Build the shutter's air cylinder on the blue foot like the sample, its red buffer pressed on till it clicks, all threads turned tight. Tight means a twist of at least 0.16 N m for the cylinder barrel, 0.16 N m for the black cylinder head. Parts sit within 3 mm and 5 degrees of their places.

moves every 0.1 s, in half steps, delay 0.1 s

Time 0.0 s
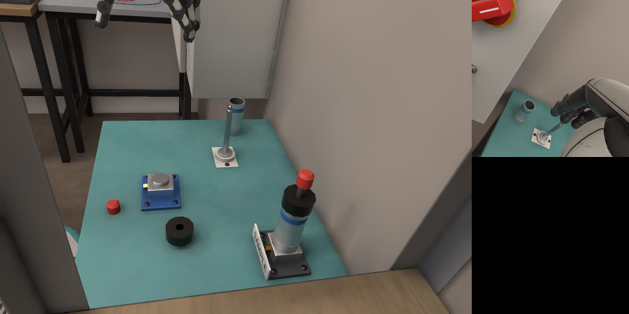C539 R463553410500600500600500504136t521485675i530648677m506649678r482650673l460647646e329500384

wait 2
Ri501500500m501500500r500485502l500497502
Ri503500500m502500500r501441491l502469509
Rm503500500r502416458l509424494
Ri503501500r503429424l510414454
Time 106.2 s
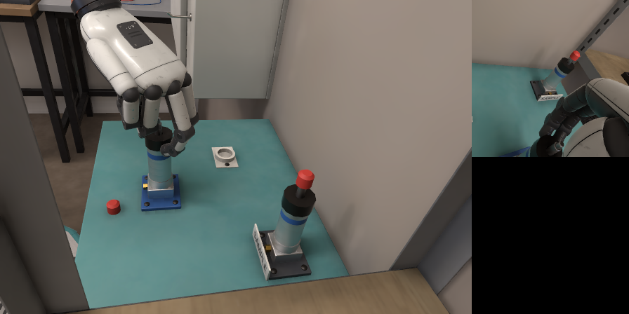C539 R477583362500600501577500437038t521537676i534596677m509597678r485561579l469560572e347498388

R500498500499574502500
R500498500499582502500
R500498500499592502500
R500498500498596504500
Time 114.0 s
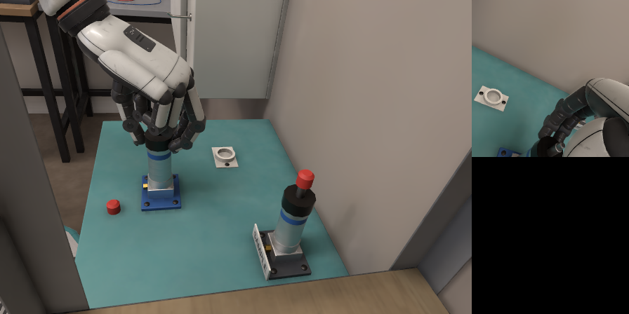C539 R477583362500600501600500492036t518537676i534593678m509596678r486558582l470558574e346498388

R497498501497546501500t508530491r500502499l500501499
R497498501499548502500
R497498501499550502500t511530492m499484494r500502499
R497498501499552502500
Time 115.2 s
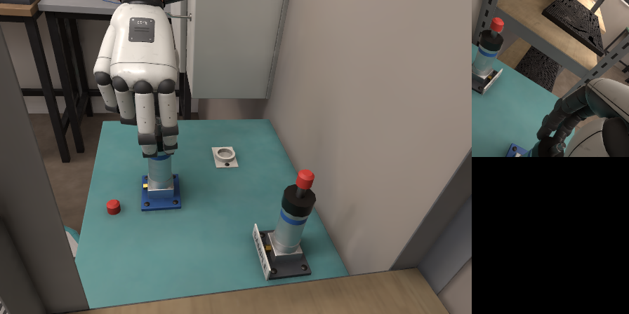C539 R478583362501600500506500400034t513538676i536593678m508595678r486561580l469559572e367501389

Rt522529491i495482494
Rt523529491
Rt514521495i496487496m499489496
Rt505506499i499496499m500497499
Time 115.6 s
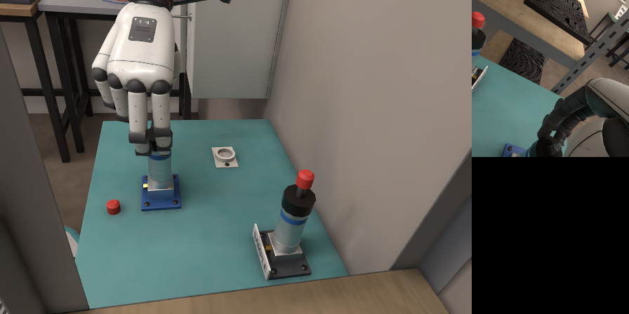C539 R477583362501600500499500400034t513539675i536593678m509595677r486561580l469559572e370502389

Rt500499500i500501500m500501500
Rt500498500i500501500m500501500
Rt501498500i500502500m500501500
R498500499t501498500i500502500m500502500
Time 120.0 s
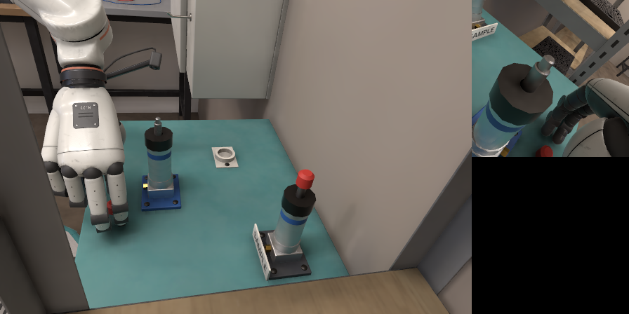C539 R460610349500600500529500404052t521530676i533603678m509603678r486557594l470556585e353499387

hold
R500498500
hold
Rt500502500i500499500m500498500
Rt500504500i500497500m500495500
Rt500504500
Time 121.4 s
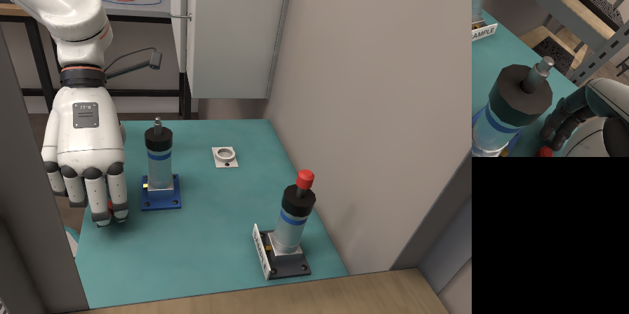C539 R460610349500600500529500404033t522538676i533595678m508590678r486557594l470556585e353499387

Rt500504500i500497500m501495500
Rt500504500i500497500m500495500
Rt500504500i500497500m500495500
Rt500504500i500497500m500495500
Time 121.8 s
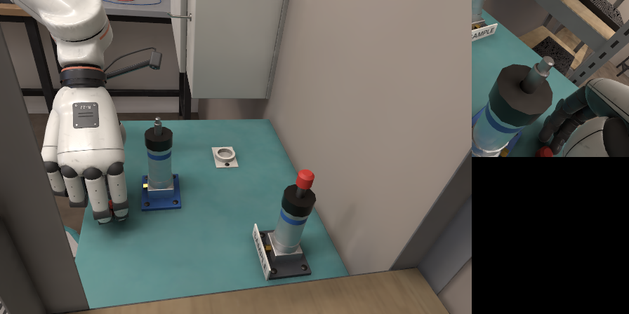C539 R460610349500600500529500404023t522543676i533592678m509584678r486557594l470556585e353499387

Rt499504500i500497500m500495500
Rt499499500i500497501m500500499
Ri500497500
Ri500496500
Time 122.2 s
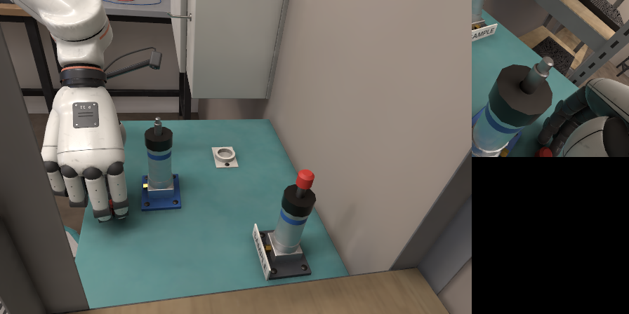C539 R460610349500600500529500404019t522544677i533588678m509581678r486557594l470556585e353499387

Ri500494500
hold
Ri500495500
Ri500494500
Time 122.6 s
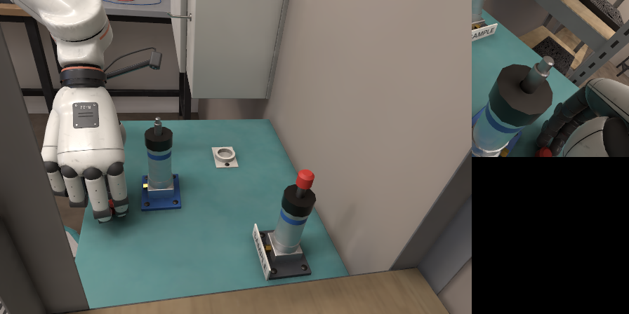C539 R460610349500600500529500404017t521543677i534582678m509582678r486557594l470556585e353499387

Ri500494500
Rt501506499i500498499m500499500r500500499
Rt502514496i499497497m499496498r500500496l501500497
Rt502521494i498494496m499492497
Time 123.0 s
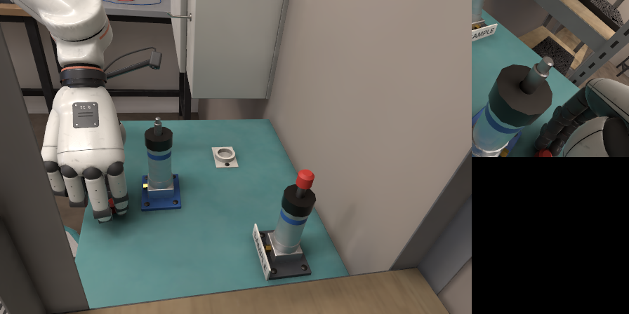C539 R460610349500600500529500404016t521543677i534578679m509581677r486557594l470556585e353499387

Rt502520494i497490496m499492496r500500496l501501496
Rt502515496m500493497r500500496l501501496
R498490499t501511497i498491497m500495498r500500496
R498480499r500500496l500501497
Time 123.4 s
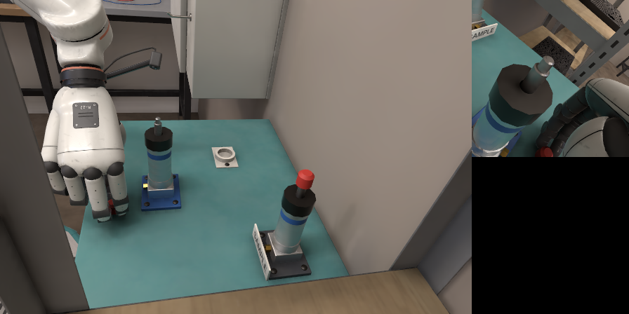C539 R460610349500600500529500404012t521547676i534580678m508580677r486557589l470557580e353499387

R500462500r499501496l500501497
R502446501i498492497r499501496l500501497
R505422504t501513497i498491497r500501496l500501497
R509400508r500501497l500501497
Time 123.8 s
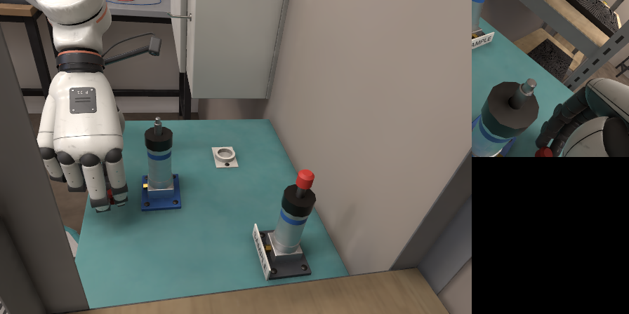C539 R460602349500600500529500404012t521547676i534580678m509580677r486558584l470558576e350498387

R518390514t502515496m500494497r500501497l500501497
R528386521t502517495i498490496m500493497r499502498
R538390528t502518494i498489496
R547396533r499502499
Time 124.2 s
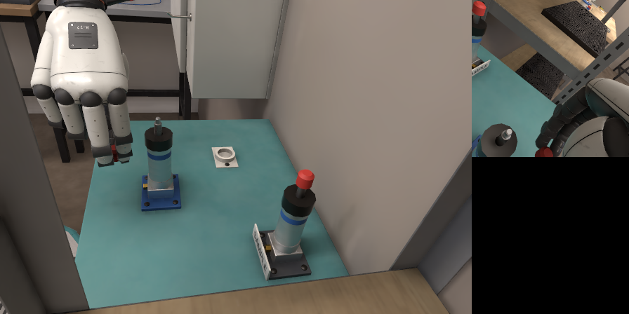C539 R464579352501600500529499404012t521547676i534580678m509580677r486559580l469559573e347498388

R549418537
R549444537502498501500
R538484528
R525516517
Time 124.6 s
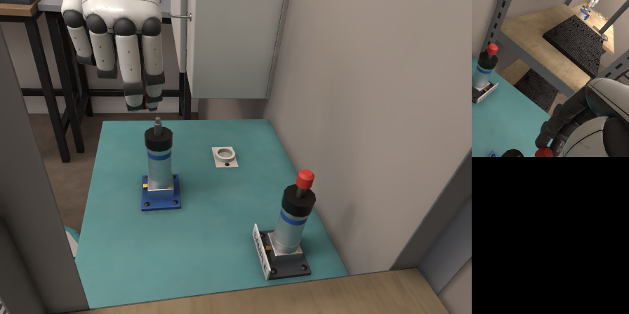C539 R475561360500600500529500404011t521547676i534580678m509580677r485561579l469559572e358499388

R512530507
R502528501t502512497i498492497m499495498
R498518499t502511497
hold
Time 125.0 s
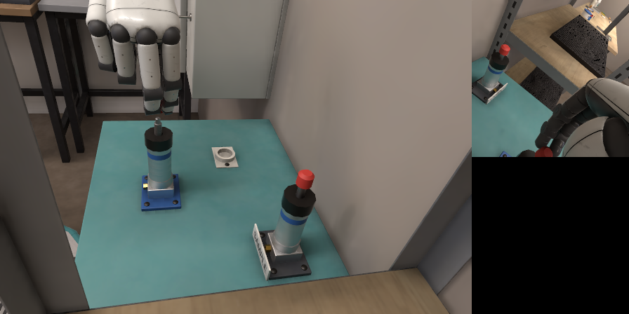C539 R478566362500600500529500404012t521547676i534580678m509580677r485561579l469559572e360499388

hold
R498502499
R497506497
R497508497
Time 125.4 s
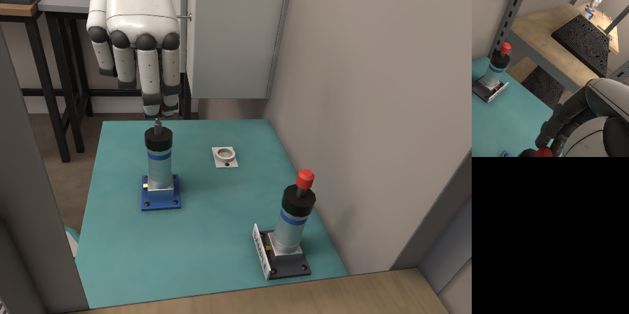C539 R478567362500600500529500404012t521547676i534580678m508580677r485561579l469559572e359499388

R498508499
R498506499
R498506499
hold
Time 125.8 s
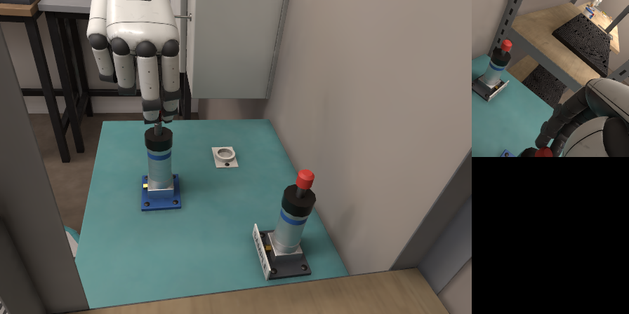C539 R478569361500600500529500404012t521547676i534580678m508580677r485561579l469559572e359499388

hold
hold
R498504499t502517495i497489496m500493497
R498512499t502518495
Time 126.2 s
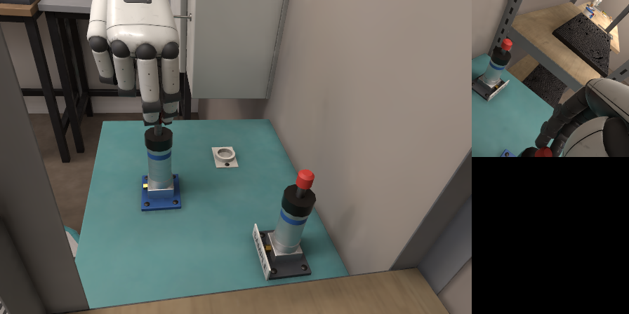C539 R478570361500600500529500404012t521547676i534580678m508580677r485561579l469559572e359499388

R498514499t502519494i497487496m500491496
R498514499t502521493
R498518499t503524492i497486495m500490496
R498522499t503527491i497485494m499489495
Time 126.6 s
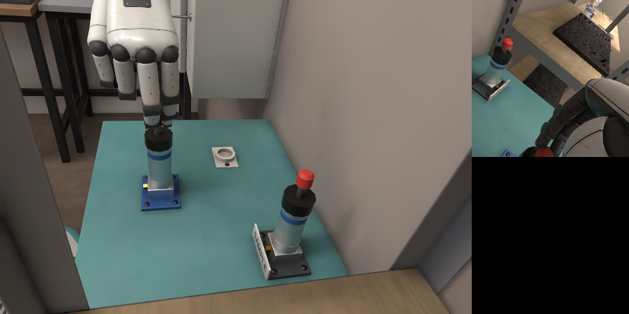C539 R478571361501600500529500404011t521547676i534579678m509579676r485561579l469559572e359499388

Rt503528490i496484493
Rt503529490i497486494m499489495
R498506499
R498494499
R498484499
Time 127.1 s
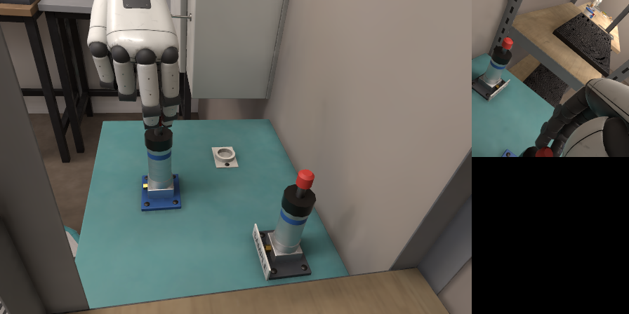C539 R478571361501600500529500404010t521547676i534579678m508578676r485561579l469559572e359499388

R498474499t503526491i497487495m500490495
R498474499t503523493i497488496m500491496r500501499
R498480499t503520494i497490497m500492497
R498488499i497489496
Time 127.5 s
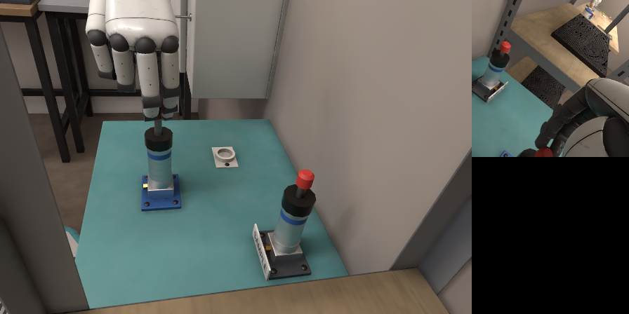C539 R478567361500600500529500404011t521547676i534579678m509579677r485561579l469559572e359499388

Rt503523492i497487495m499490495
Rt503526491i497485494m499488494
Rt503528490i496484494m499487494
hold
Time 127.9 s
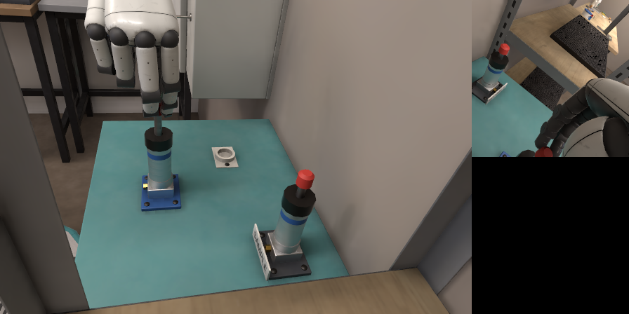C539 R478566361500600500529500404010t521547676i534579678m509579677r486561579l469559572e359499388

R499506502i496485494
R499514502
R498518499
R498514499
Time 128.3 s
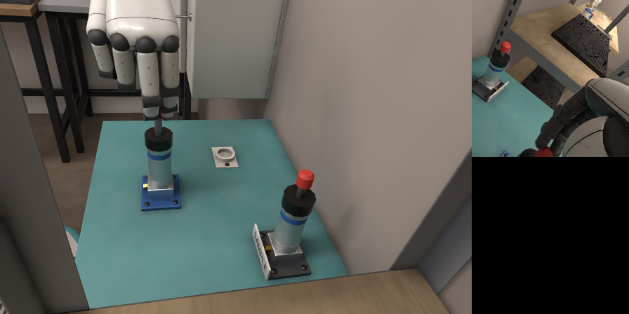C539 R478569361500600500529500404011t521547676i534579678m508579677r486561579l469559572e359499388

R498512499
R498510499
hold
hold
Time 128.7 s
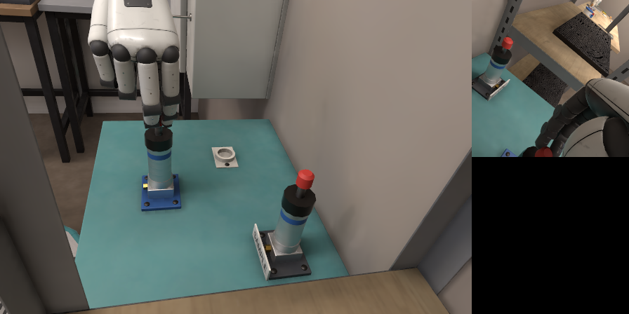C539 R478571361500600500529500404011t521547676i534579678m509579677r486561579l469559572e359499388

R498500499t502522493i498488496m500491496
Rt501507498i499496499m500497499
Rt500499500i500501500m500501500
Rt500499500i499501500
Rt500499500i500502500m500502500
Rt500498500i500502500m500503500
Rt500495500i500508500m500508500r500499502l500499502
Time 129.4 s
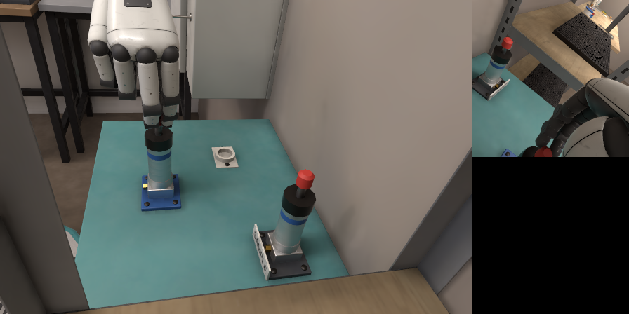C539 R478571361500600500529500404015t521544677i534582679m509580677r486561579l469559572e359499388

Rt500489500i501515499m500515500
R498490499t500486500i499516500m500518501r500497509l501497507
R498480499t500484500i500518500m500518501r500498506l501498504
R498466499t500484500i499517500m500517501r500497506l501498508
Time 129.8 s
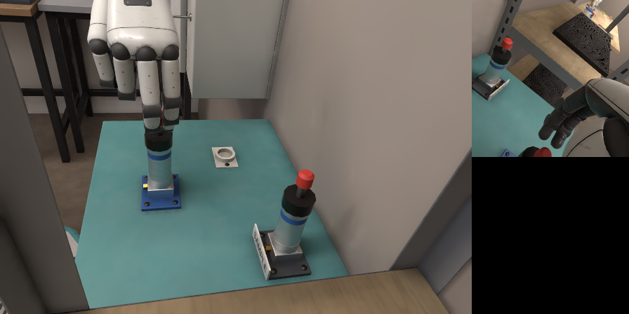C539 R478569361500600500529500404049t521530677i534600678m509601678r486558586l469557578e359499388

R493456501499500497500t500490500r500498505
R472446505497500488500t500496500l501499506
R448440508496500474500r500500503
R432442512495500467500r500501502
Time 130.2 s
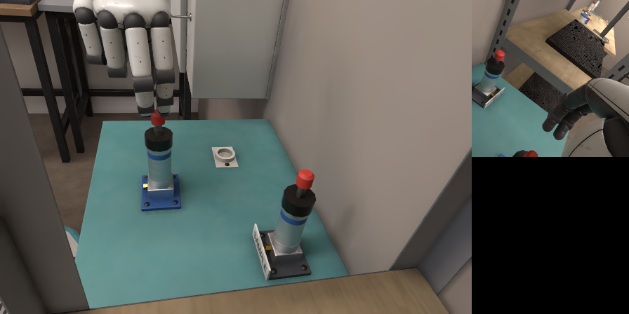C539 R474560362507600498529497404070t521520677i533612678m509612678r486556591l470555584e354499388

R425452513493500466500r500501502
R439470510495500476500
R460482507498500488500
R481492503
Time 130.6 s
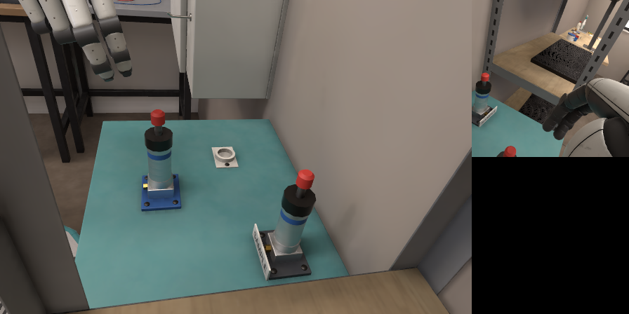C539 R461550365530595494528486405070t521520677i533612678m509612678r486557593l470555585e325501385

hold
hold
hold
hold
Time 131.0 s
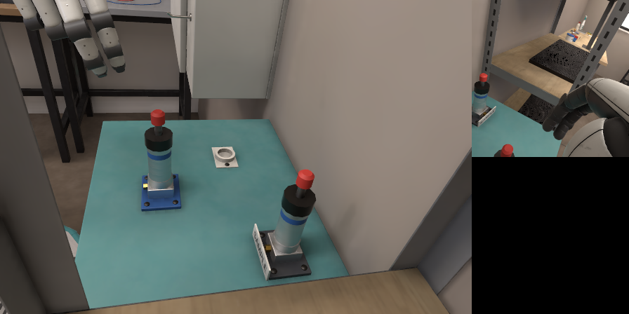C539 R460550365529596494528486405070t521520677i533612678m509612678r486557593l470555585e325501385

hold
hold
hold
hold
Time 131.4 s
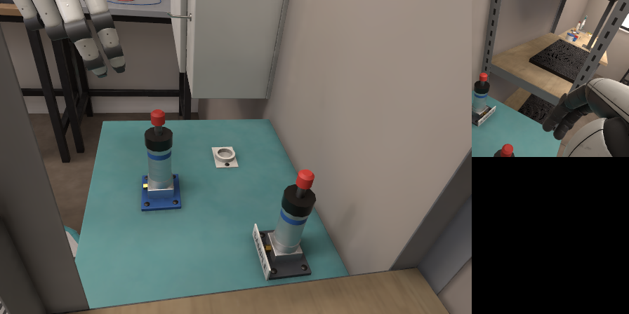C539 R460550365529596494528486405070t521520677i533612678m509612678r486557593l470555585e325501385

hold
hold
hold
hold
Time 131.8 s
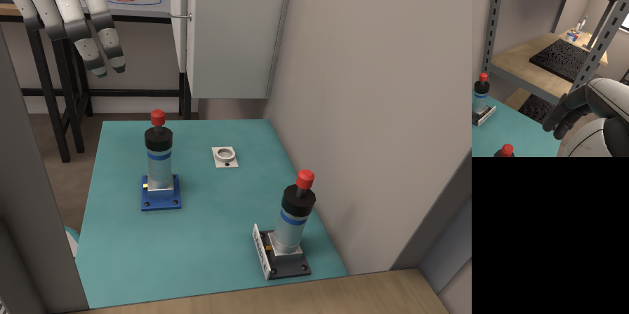C539 R460550365529596494528486405070t521520677i533612678m509612678r486557593l470555585e325501385

done
